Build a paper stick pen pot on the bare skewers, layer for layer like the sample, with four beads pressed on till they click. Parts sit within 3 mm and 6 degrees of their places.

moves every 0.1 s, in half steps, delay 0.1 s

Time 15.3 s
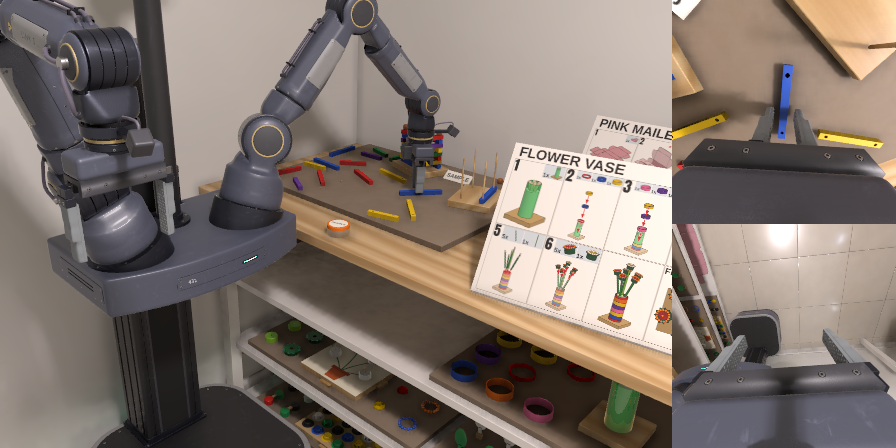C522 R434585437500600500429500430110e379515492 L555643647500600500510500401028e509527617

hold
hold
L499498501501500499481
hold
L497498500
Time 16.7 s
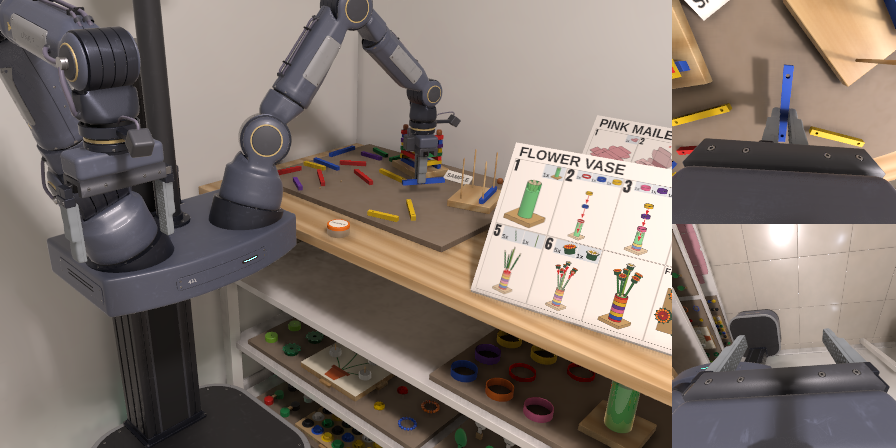C522 R434585437500600500429500430110e379515492 L557634646501600500523500403011e506525616

L532448487500464500500
L535450487500464500500
L535450487500466500500
L538450487500464500500
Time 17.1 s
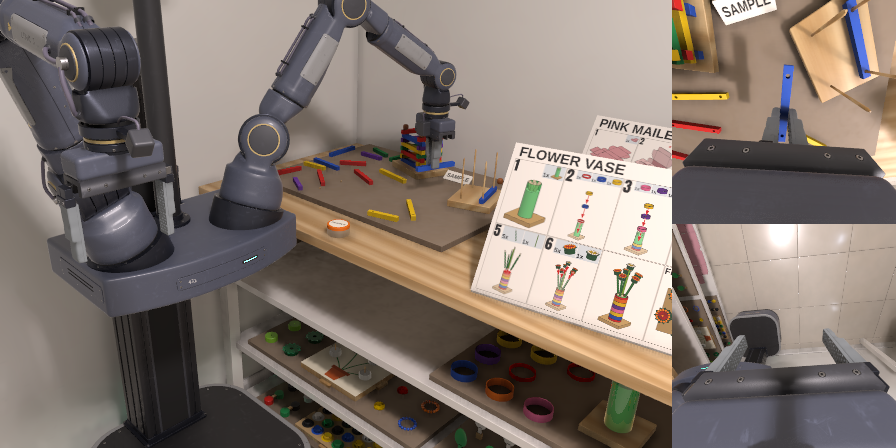C522 R434585437500600500429500430110e379515492 L566622643500600500550500413011e505523613

L538452487500464500500
L541454484500464500500
L542456483500466500500
L545460483500464500500
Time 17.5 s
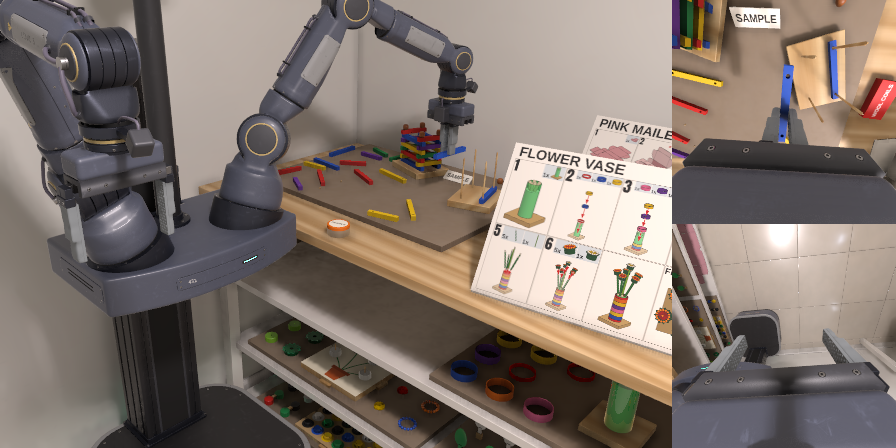C522 R434585437500600500429500430110e379515492 L575613639500600501570501429011e508524610

L544468484500464500500
L542488485499466499500
L535506487499470499500e527520498
L520510491500482500500
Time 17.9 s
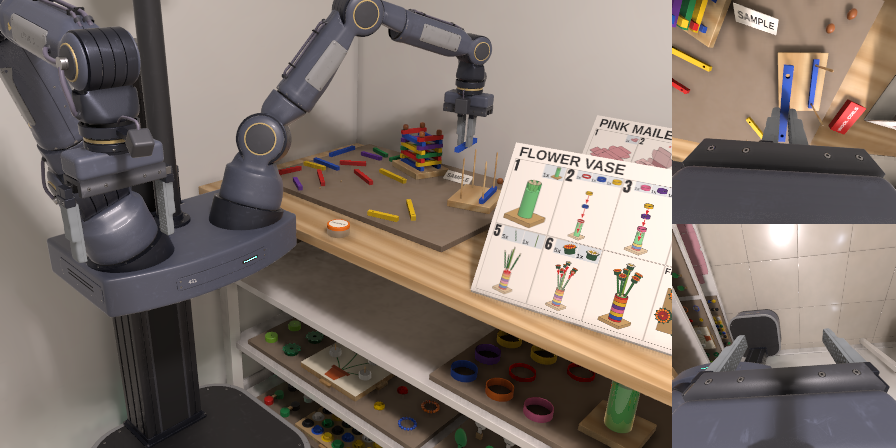C522 R434585437500600500429500430110e379515492 L584610636500600500585500448011e514528609

hold
hold
L499498501500500497500
L499498501
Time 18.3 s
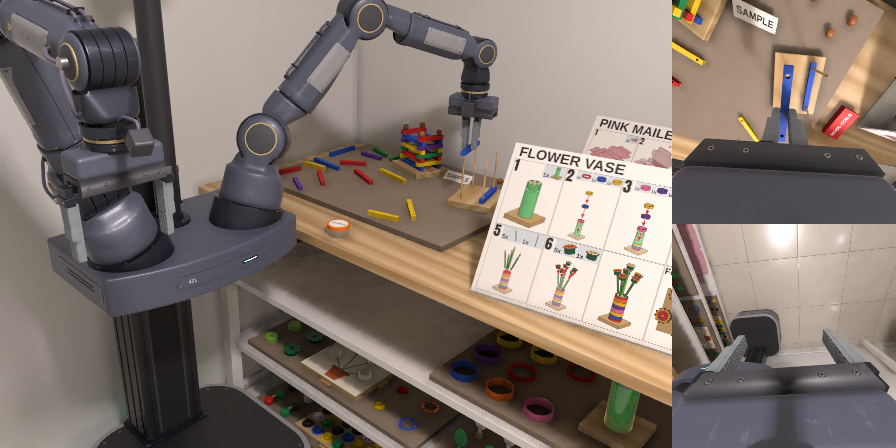C522 R434585437500600500429500430110e379515492 L585610636500600501587500451011e515528609

hold
hold
hold
L497502500
L499506501499500501500
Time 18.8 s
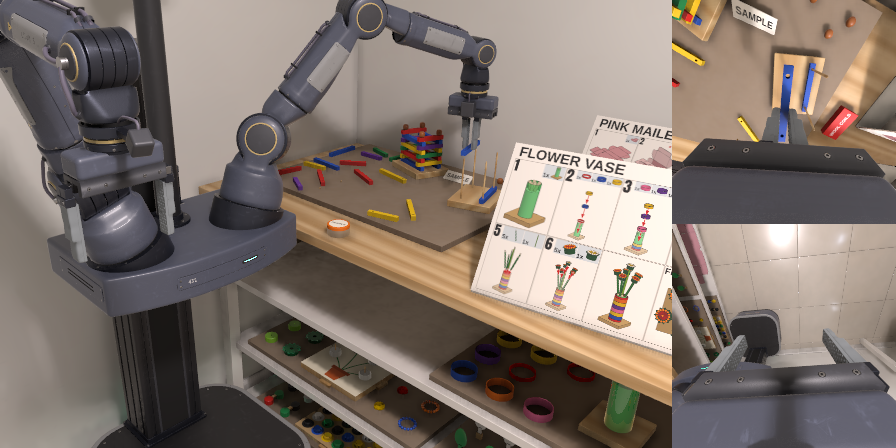C522 R434585437500600500429500430110e379515492 L585610636501600501587500451011e514528609

L499512501
L499520501
L496530501
L496540501
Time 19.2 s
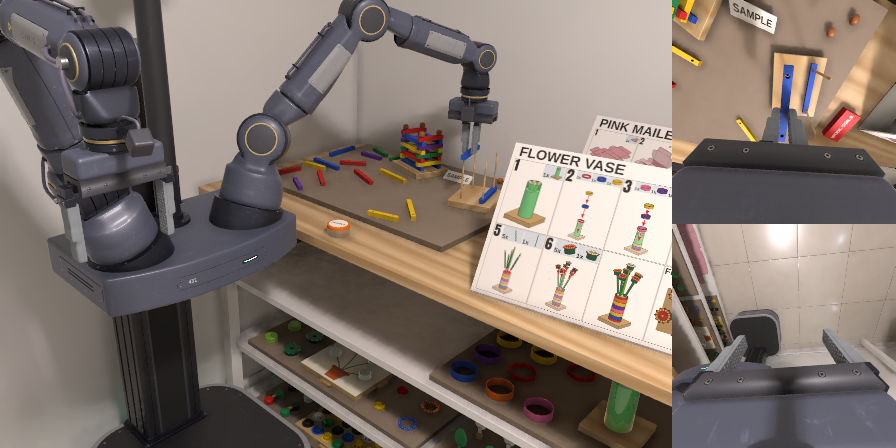C522 R434585437500600500429500430110e379515492 L585615636500600500587500451011e516530609

L497546500
L497548500
L497550500
L499550501
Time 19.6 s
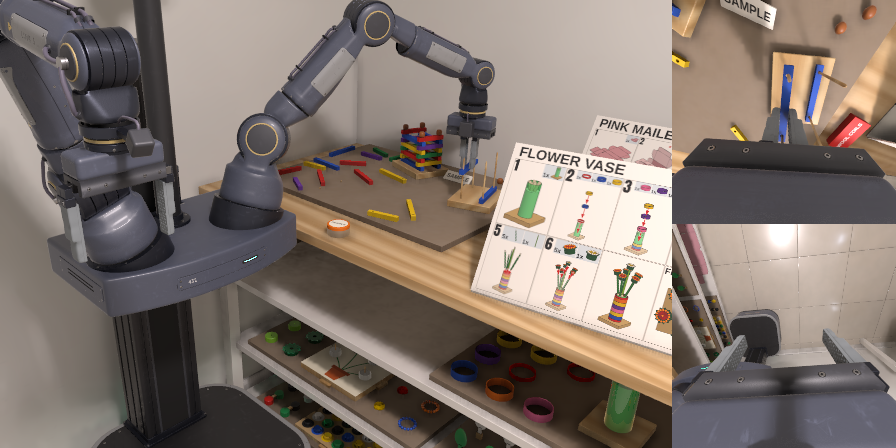C522 R434585437500600500429500430110e379515492 L585625636500600500587500451011e519533609

L497550500
L497546500
L497540500
L499532501
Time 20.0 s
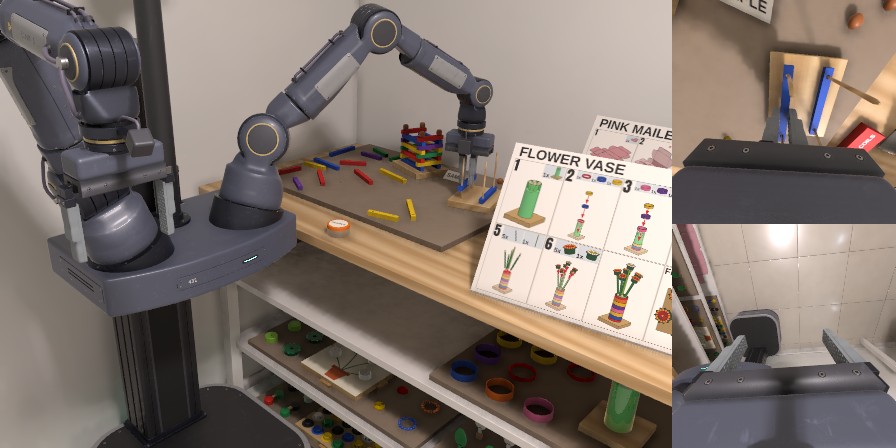C522 R434585437500600500429500430110e379515492 L584635636500600500587500451011e523536610

L497522500
L499514499
L499506499
hold
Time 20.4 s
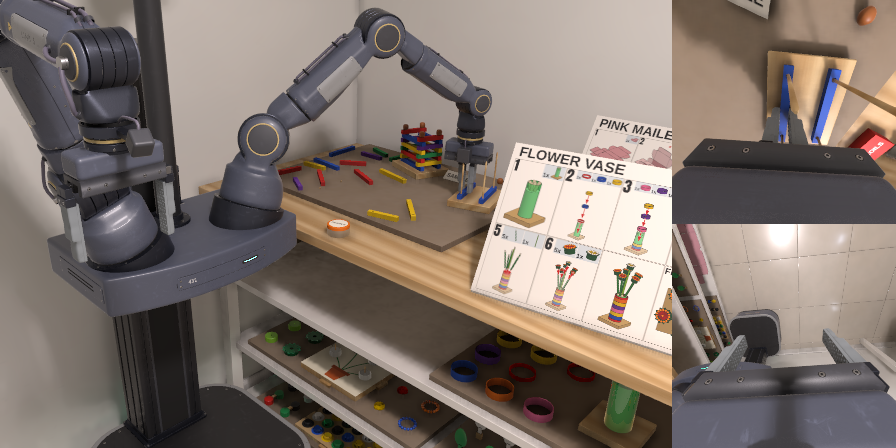C522 R434585437500600500429500430110e379515492 L585639636500600500587500451011e524538610

hold
L499498501500500500517
hold
hold
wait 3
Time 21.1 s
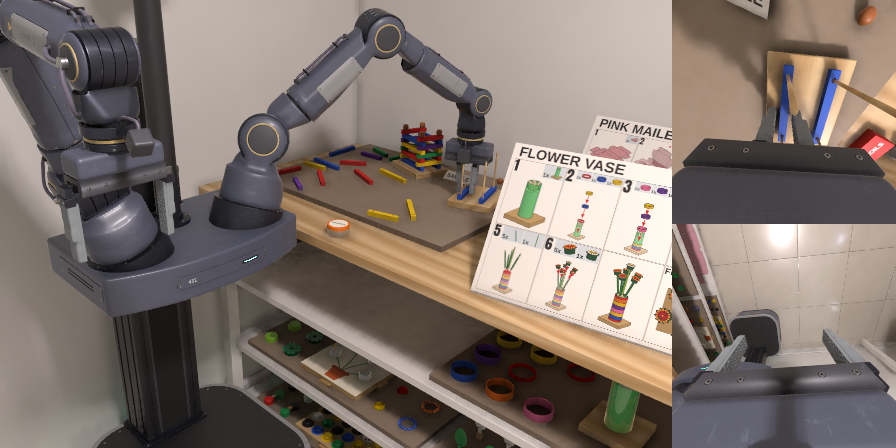C522 R434585437500600500429500430110e379515492 L585639636500600500587500451029e524538610

L497480500
L497446500
L497416500501504499500
L497402500500508500500
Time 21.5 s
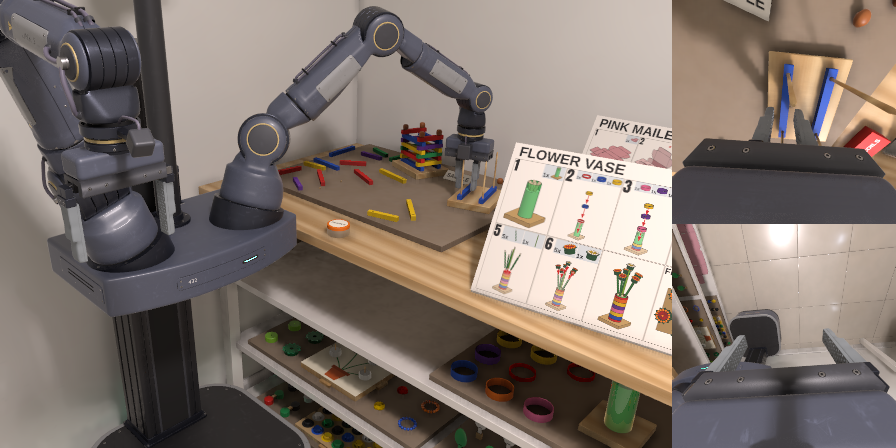C522 R434585437500600500429500430110e379515492 L585632636500600500587500450028e521534609

L493408499500516500500
L486422494500528500500
L474436486500536500500
L460454481500538500500
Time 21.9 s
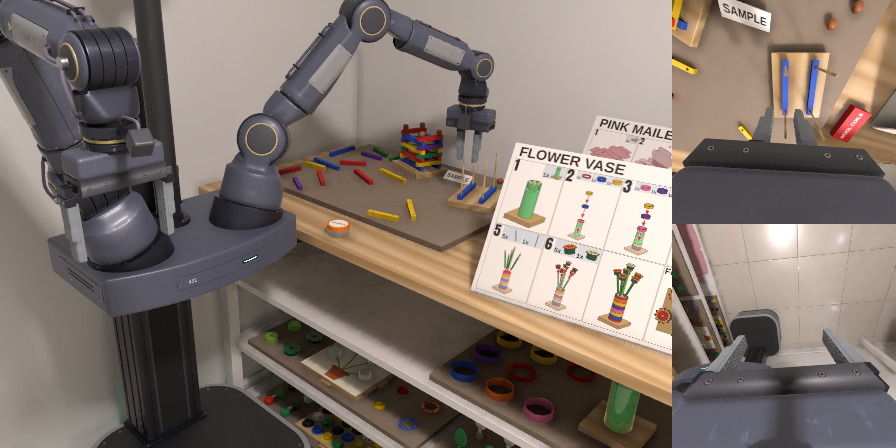C522 R434585437500600500429500430110e379515492 L583615635500600500578500438028e513527609

L450470474500540500500
L442486468500540500500
L439500468500538500500
L439508468500540500500
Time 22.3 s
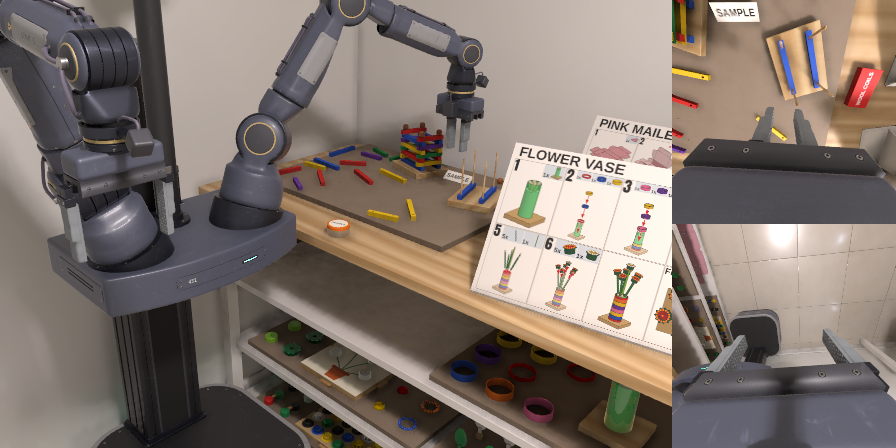C522 R434585437500600500429500430110e379515492 L572610629500600500557500418028e501520610

L442514471501540501500
L442518471500540503500
L442522471499538501500
L445524471500538500500
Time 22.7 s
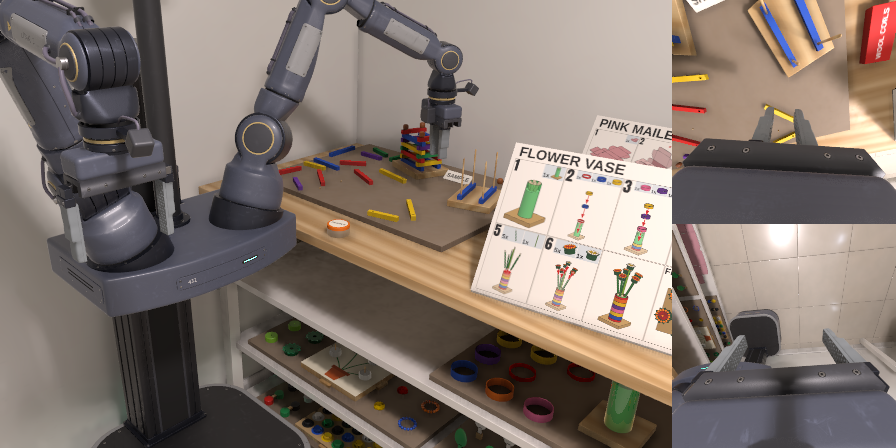C522 R434585437500600500429500430110e379515492 L562612624500600501535501406028e494517611

L446528472500538500500
L446530472500540500500
L445532474500540500500
L447532474500538500500
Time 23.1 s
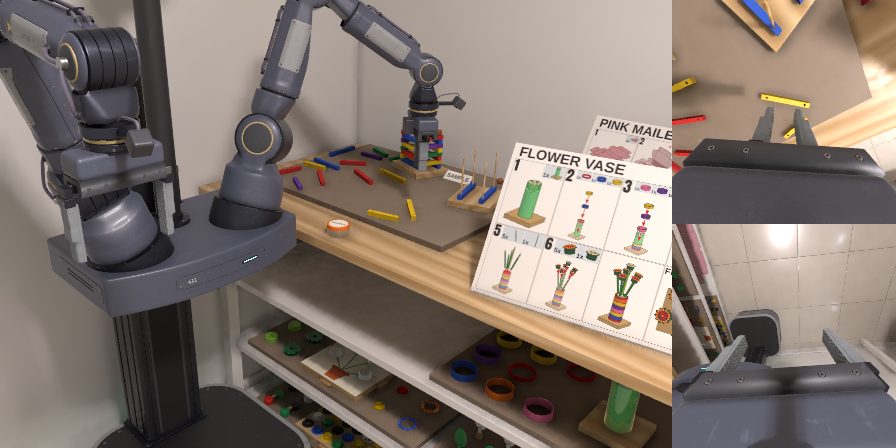C522 R434585437500600500429500430110e379515492 L551619617500600501507501400028e487514613

L449534475499538501500
L452536475499538501500
L449538475500540500500
L452540475500540500500
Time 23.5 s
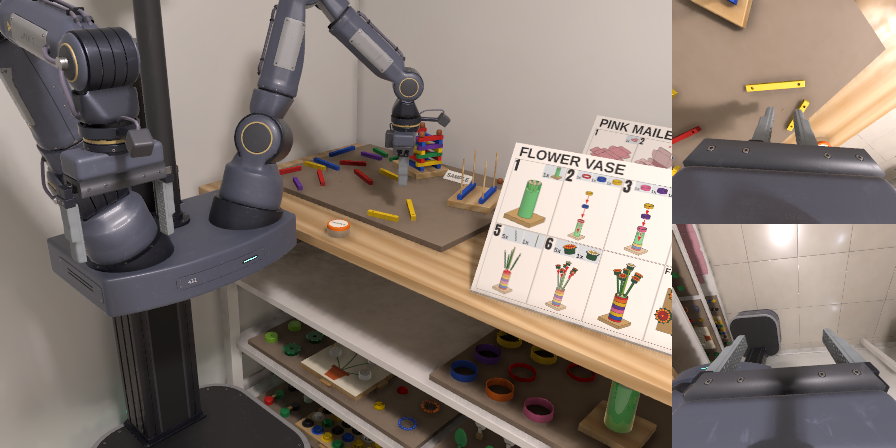C522 R434585437500600500429500430110e379515492 L539627611500600500476500403028e483513614

L456542479500538500500
L462546482500538500500
L472538486500528500500
L486518494500514500500
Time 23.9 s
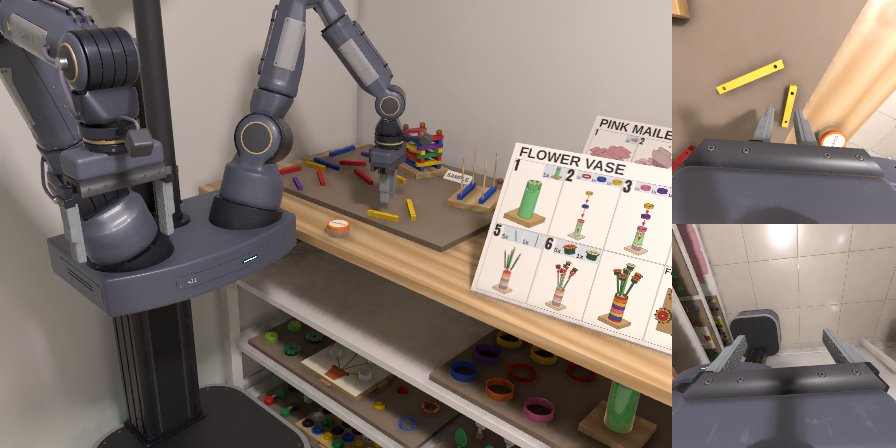C522 R434585437500600500429500430110e379515492 L531636607500600501450501413028e486514613

L496504499
hold
hold
L500512503
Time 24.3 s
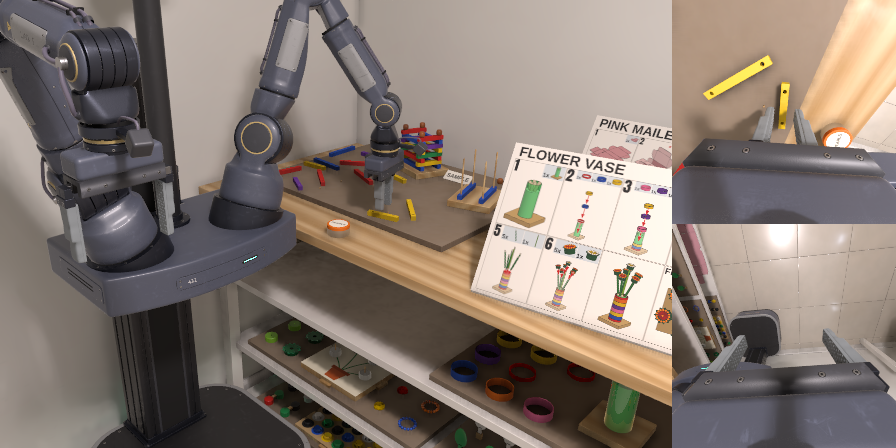C522 R434585437500600500429500430110e379515492 L530638606500600501447501415028e486514613

L500526503497498500500
L499530501
L499522501
hold
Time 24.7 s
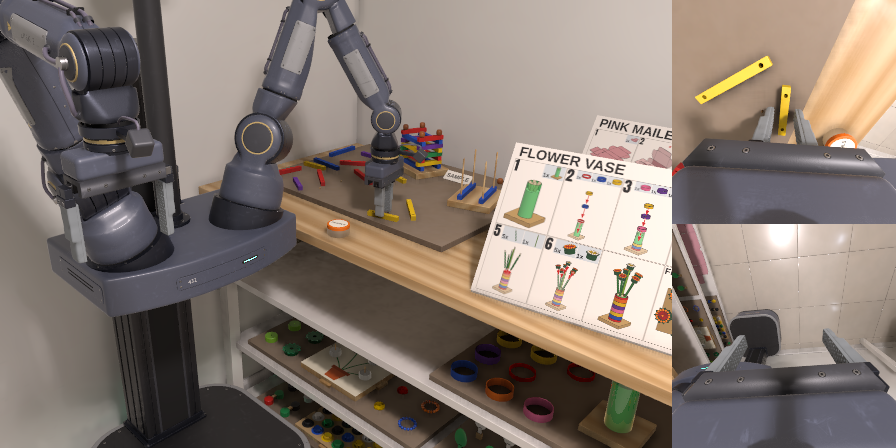C522 R434585437500600500429500430110e379515492 L530643606500600499448500415028e491515612

hold
hold
L499500501500500500481
hold
hold
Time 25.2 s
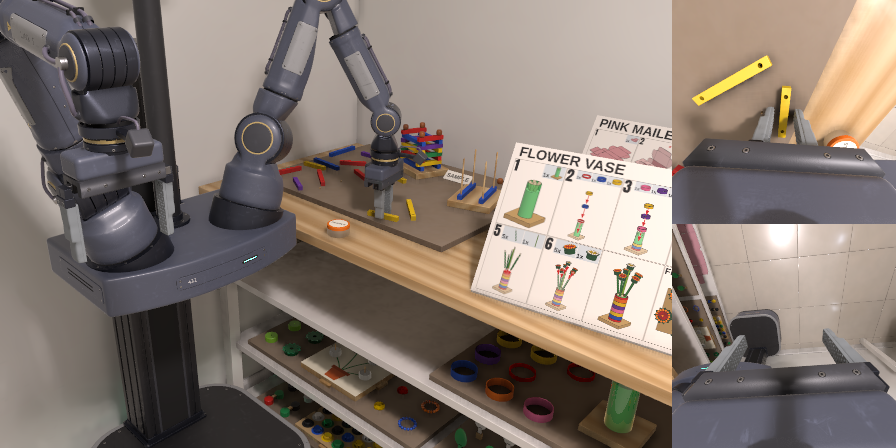C522 R434585437500600500429500430110e379515492 L530644606500600500448500415028e493516611

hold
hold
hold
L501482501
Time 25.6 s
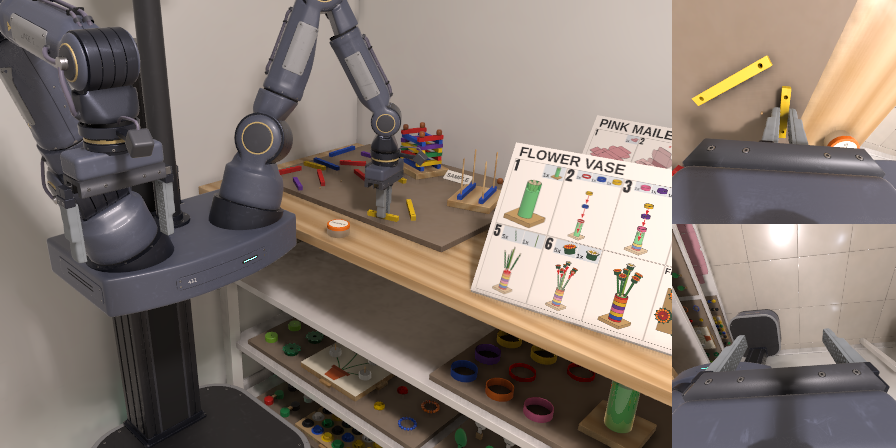C522 R434585437500600500429500430110e379515492 L530644606500600500448500415011e493516611

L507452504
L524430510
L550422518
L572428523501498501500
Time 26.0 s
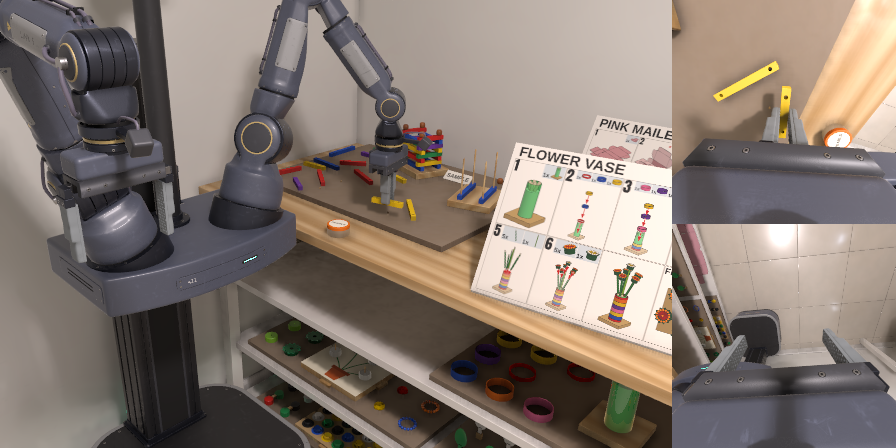C522 R434585437500600500429500430110e379515492 L534633608500600500448500415012e486514613

L582436528
L588444530500498500500
L589450532
L591454530500498500500
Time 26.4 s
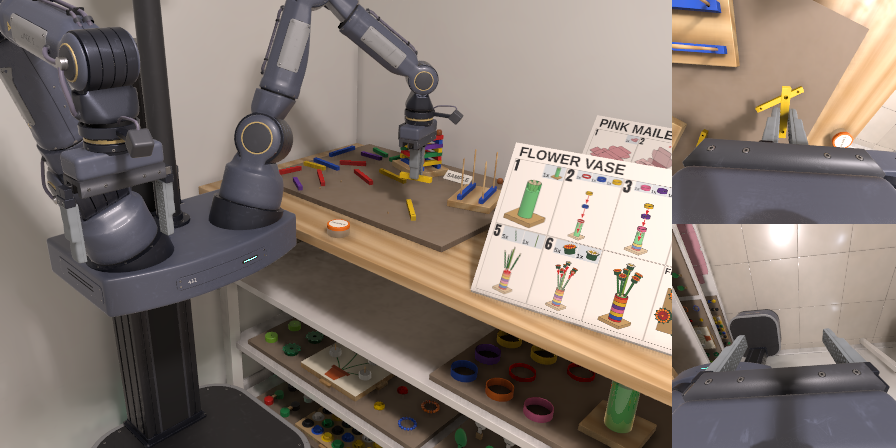C522 R434585437500600500429500430110e379515492 L554619614500600500449500414011e490515612

L595456532
L598460534500498500500
L597466536
L592476532500498497500
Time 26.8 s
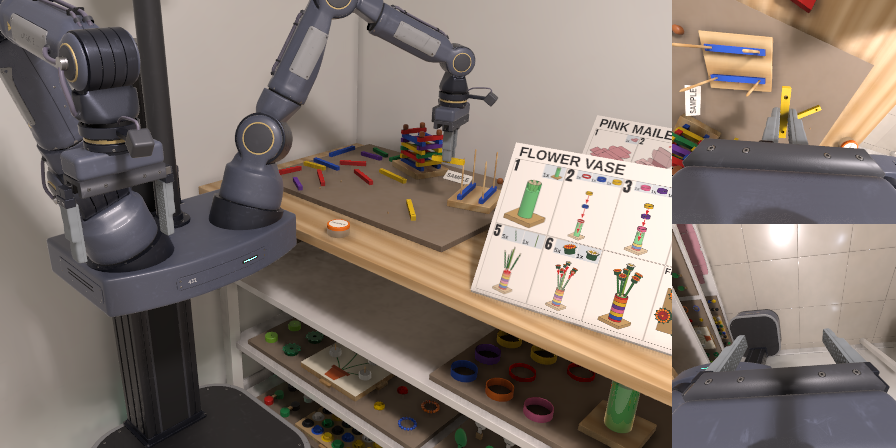C522 R434585437500600500429500430110e379515492 L574611621499600500450499413011e504521609

L579492528
L557502519
L527504510
hold
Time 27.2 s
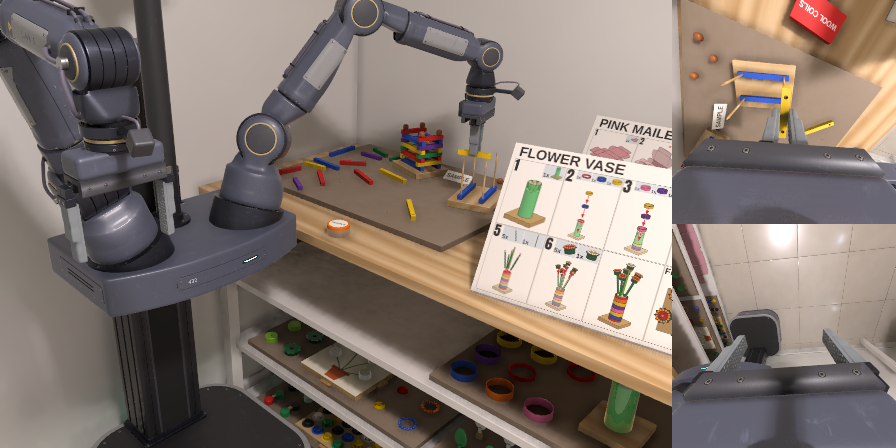C522 R434585437500600500429500430110e379515492 L587611625499600500450499413011e514528609

hold
hold
hold
L497500500
L497504500
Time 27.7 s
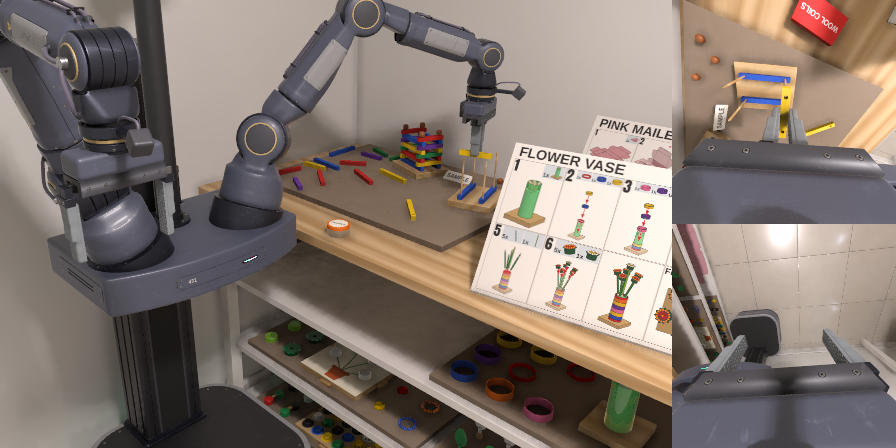C522 R434585437500600500429500430110e379515492 L586610625500600500450500413011e514528609

L497510500
L497520500
L497532500
L497544500
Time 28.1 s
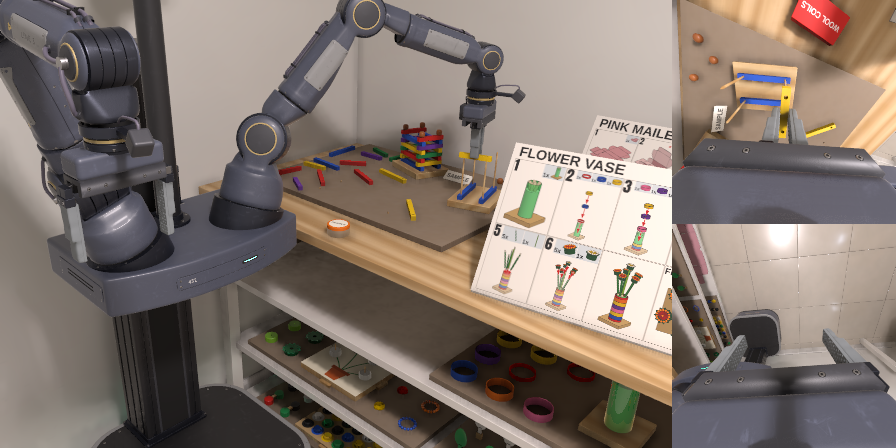C522 R434585437500600500429500430110e379515492 L586613625500600500450500413011e514528609

L497550500
L497552500
L497552500
L497552500
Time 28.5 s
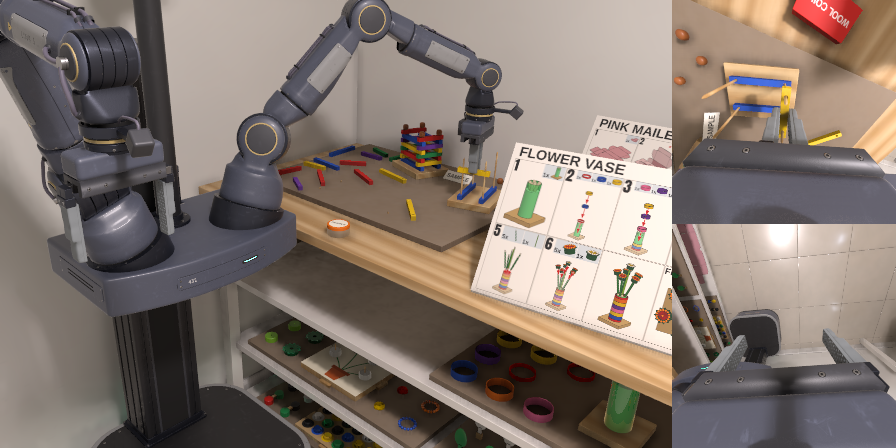C522 R434585437500600500429500430110e379515492 L586625625500600500450500413011e518532609

L499548501
L499542501
L497528500
L497518500
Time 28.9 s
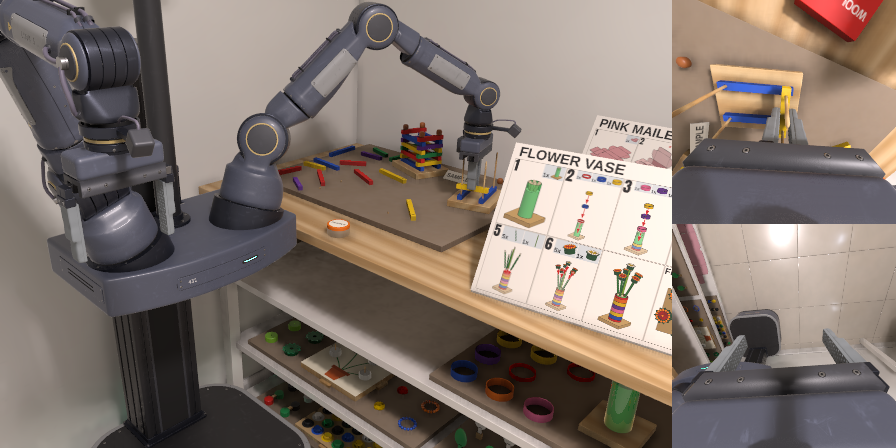C522 R434585437500600500429500430110e379515492 L586634625500600500450500413011e521535609

hold
hold
L497498500
hold
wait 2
